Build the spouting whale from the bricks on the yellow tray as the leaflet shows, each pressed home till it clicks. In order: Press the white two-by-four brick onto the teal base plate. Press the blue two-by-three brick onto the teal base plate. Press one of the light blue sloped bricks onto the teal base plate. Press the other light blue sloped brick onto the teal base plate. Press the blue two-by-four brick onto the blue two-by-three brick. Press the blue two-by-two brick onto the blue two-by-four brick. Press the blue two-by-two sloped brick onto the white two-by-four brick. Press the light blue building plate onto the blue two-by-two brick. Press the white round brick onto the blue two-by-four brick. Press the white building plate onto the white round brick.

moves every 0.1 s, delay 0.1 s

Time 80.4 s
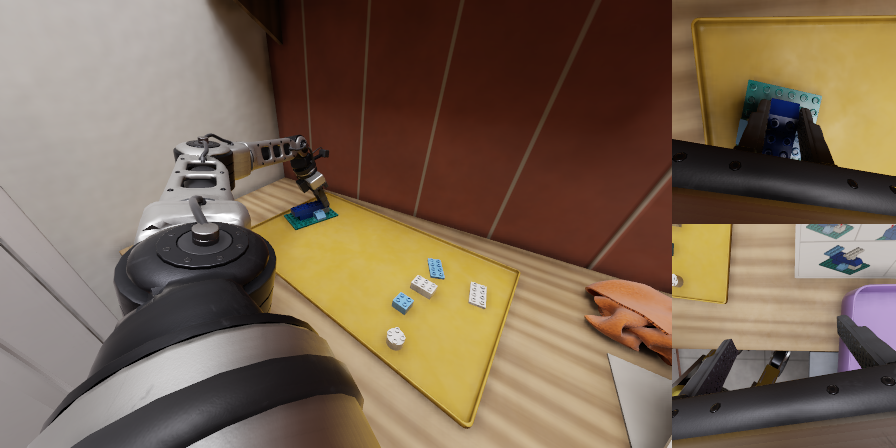C534 R574545243513594532593500462110e571479155 L489594425533592522554500416030e444534347 E562534

hold
hold
L501494500
L500482500
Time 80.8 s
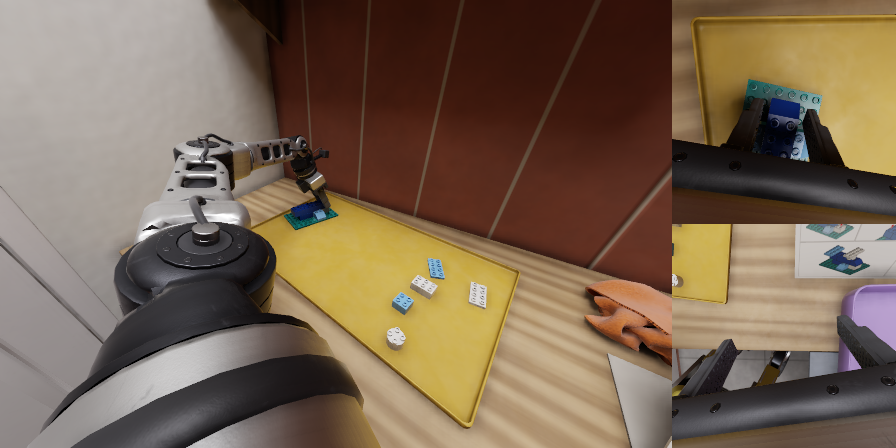C534 R574545243513594532593500462110e571479155 L489594425533592522554500416044e444534347 E562534

L507474493499503500500
L519473482499508501500
L530478474500512501537
L536485469500512501500
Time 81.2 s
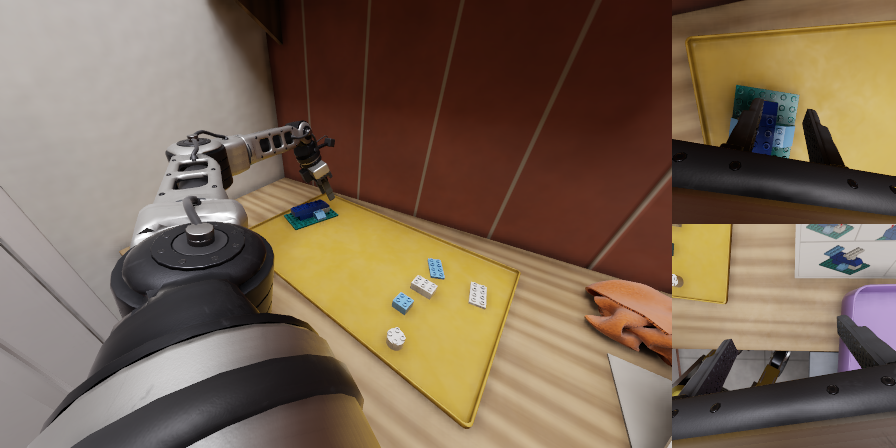C534 R574545243513594532593500462110e571479155 L497583418535592518545500411046e442533346 E562534

L538491466499512501500
L539495464499511500500
L539498464499511500500
L539500465499511501500
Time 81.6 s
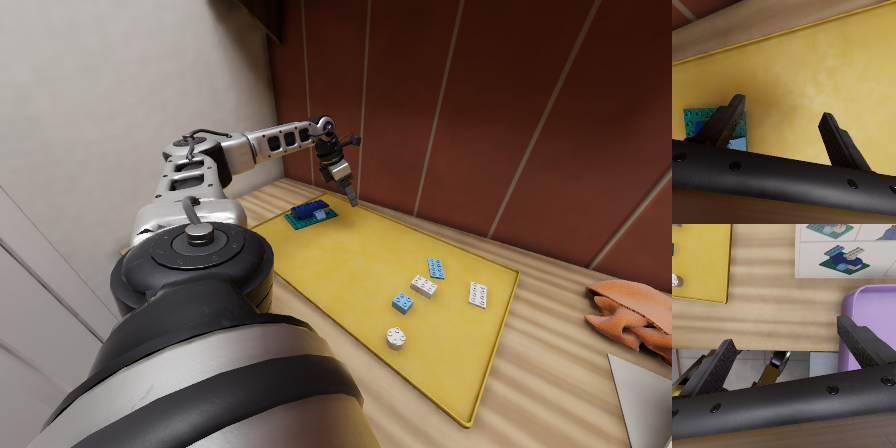C534 R574545243513594532593500462110e571479155 L512580404536593512531500405081e442533346 E562534

L539501465500510501500
L539502465500510500500
L538503465499510500500
Re500500499 L538505465499510501500e519501507
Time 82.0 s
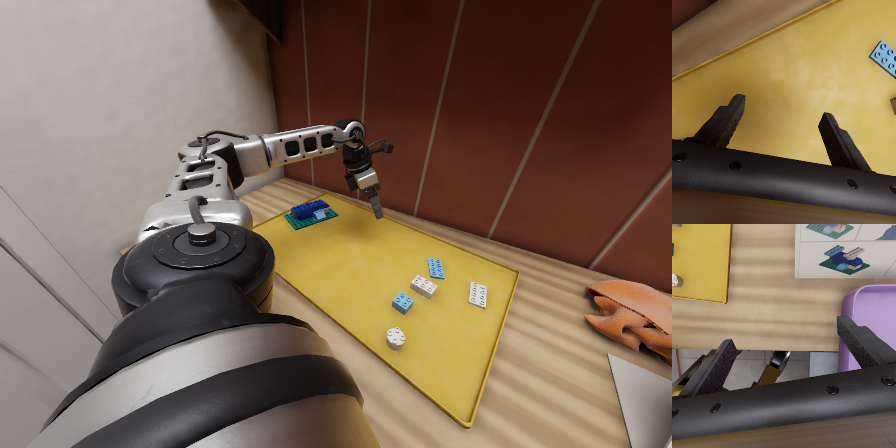C534 R574545243513594532593500462110e571479155 L531581387536593505514500401081e449534349 E562534

L539506465500511501500e522500508
L539505465500511500500e524501508
L538509465499510500500e526502507
L537510466500510501500e529502507
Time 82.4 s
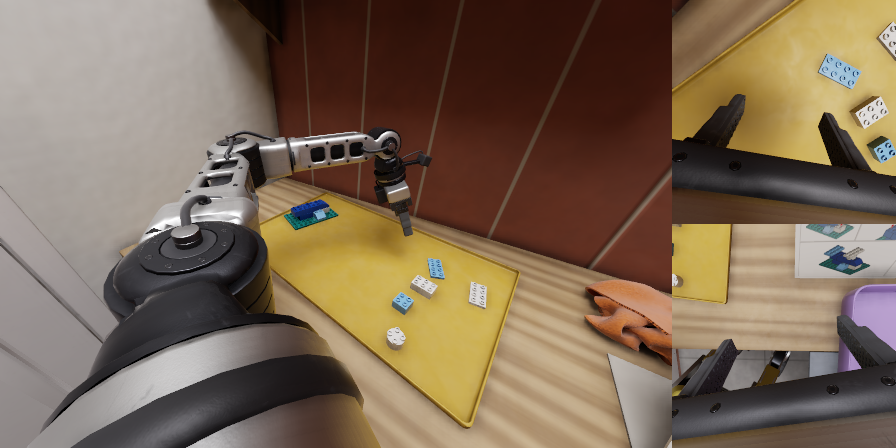C534 R574545243513594532593500462110e571479155 L546583374536593500499500400081e456535351 E562534

L536511466500511501500
L535512468500511500500
L530513473500509500500
L522511479500507500500
